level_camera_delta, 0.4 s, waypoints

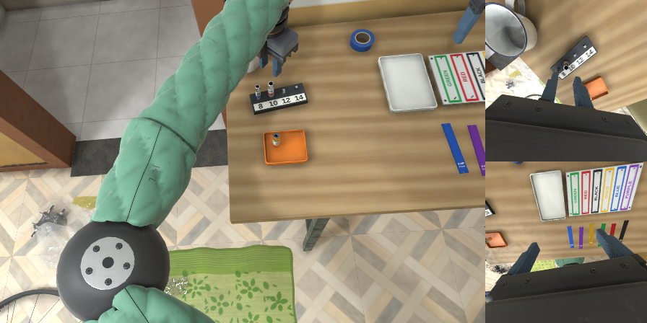R 409 528 472, 0 100 0, 98 0 17, 110. L 7 647 510, 0 100 1, 73 0 -68, 29. Camera 779, -8 92 39, 100 8 0

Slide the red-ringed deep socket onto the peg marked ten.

done
